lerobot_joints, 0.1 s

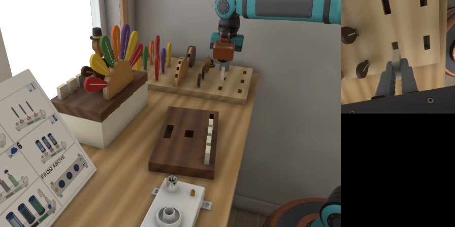R joints 25 -5 104 -1 81 -118, 549 -232 115, -1 -1 -100, -100 -6 1, 11. Base. Camera 395 855 554, 27 -82 -51, -95 -33 3
{"j1.pos": 25.1, "j2.pos": -5.4, "j3.pos": 103.8, "j4.pos": -0.8, "j5.pos": 81.5, "j6.pos": -118.4, "grip.pos": 10, "forward.pos": 0.0, "left.pos": 0.0, "turn_left.pos": 0.0}

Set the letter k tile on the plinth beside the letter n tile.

{"j1.pos": 18.2, "j2.pos": -8.5, "j3.pos": 106.6, "j4.pos": -0.2, "j5.pos": 81.7, "j6.pos": -113.4, "grip.pos": 0, "forward.pos": 0.0, "left.pos": 0.0, "turn_left.pos": 0.0}
